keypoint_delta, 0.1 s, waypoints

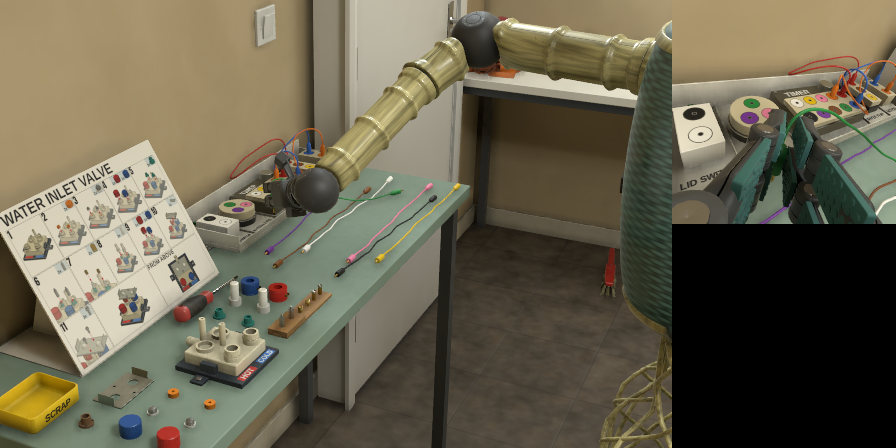R -134 797 1929, -41 37 83, 90 4 43, 10. Base. Camera 906, 0 41 91, 100 0 0

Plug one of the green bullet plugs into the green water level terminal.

R486518546463467482440465482 B500500500
